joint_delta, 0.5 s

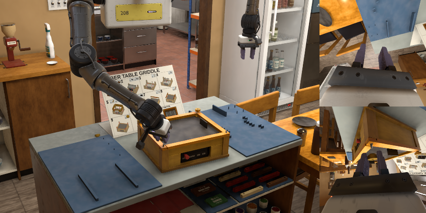R joints 54 11 -89 54 101 -68 -102, 484 -3 162, -41 40 -82, -70 -71 0, 23. L joints 9 121 -91 128 43 -11 -145, 60 559 335, 1 0 -100, -19 -98 0, 36. Torso joints 651. Base. Camera 1774 -363 846, -89 24 -38, 26 97 0

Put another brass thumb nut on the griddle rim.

R493488498476494503491477 B500500500
